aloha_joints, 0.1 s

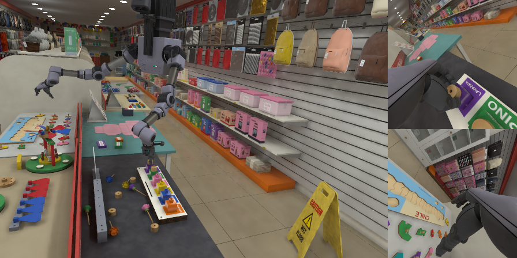R joints 39 38 49 158 69 -154, 542 -698 329, -35 -46 -82, 62 -77 16, 96, tips 15 -12 123, 26 105 124, 5 106 125, -16 106 122, -40 102 103. L joints 28 16 41 34 -102 -148, 390 380 92, 0 1 -100, 70 71 1, 29, tips 14 -24 124, 22 -67 125, 5 -69 125, -12 -43 55, -28 -40 50. Torso joints 696. Base. Camera 1375 1457 745, -76 -59 -28, -63 77 8
[0.481, 0.276, 0.719, 0.590, -1.773, -2.586, 0.31, 0.014, -0.024, 0.124, 0.022, -0.067, 0.125, 0.005, -0.069, 0.125, -0.012, -0.043, 0.055, -0.028, -0.040, 0.050, 0.689, 0.659, 0.863, 2.750, 1.197, -2.681, 1.00, 0.015, -0.012, 0.123, 0.026, 0.105, 0.124, 0.005, 0.106, 0.125, -0.016, 0.106, 0.122, -0.040, 0.102, 0.103, 0.696, 0.000, 0.000, 0.000]

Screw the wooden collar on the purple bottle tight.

[0.310, 0.380, 0.976, 0.928, -1.645, -2.103, 0.34, 0.014, -0.022, 0.124, 0.022, -0.070, 0.125, 0.005, -0.072, 0.125, -0.012, -0.043, 0.055, -0.027, -0.040, 0.051, 0.690, 0.658, 0.863, 2.749, 1.197, -2.681, 1.00, 0.015, -0.012, 0.123, 0.026, 0.105, 0.124, 0.005, 0.106, 0.125, -0.016, 0.106, 0.122, -0.040, 0.102, 0.103, 0.696, 0.000, 0.000, 0.000]
